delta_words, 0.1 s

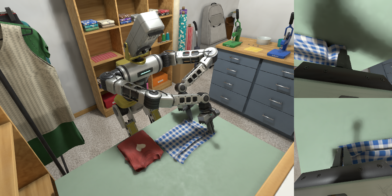R 327 726 670, 27 89 -37, -78 -2 -62, 5. L 232 726 792, 28 87 -39, 80 1 61, 0. Base. Camera 1523, -4 57 82, 100 7 0

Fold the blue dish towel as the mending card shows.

R left 1 up 1 tipaway 0 open 2 L right 7 down 3 away 6 tipaway 0
